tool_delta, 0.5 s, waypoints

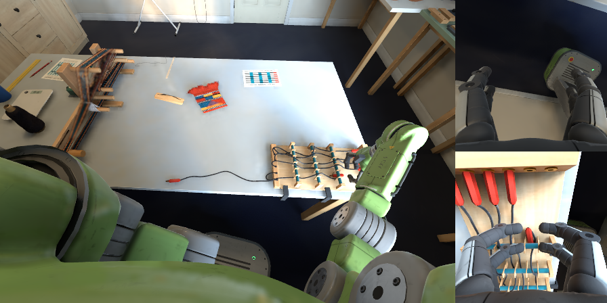R 495 677 301, 0 100 0, -5 0 -100, 23, tips 18 -19 130, 18 19 130, -18 19 131, -18 -19 130. L -470 653 109, 0 100 0, 99 0 15, 126, tips 18 74 147, 18 -74 147, -18 -74 147, -18 74 147. Base. Camera 1474, 0 86 51, 100 0 0

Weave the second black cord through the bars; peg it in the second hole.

R497492548500500487501t500500500i500500500m500500500r500500500 L500500500500500500500 B500500500
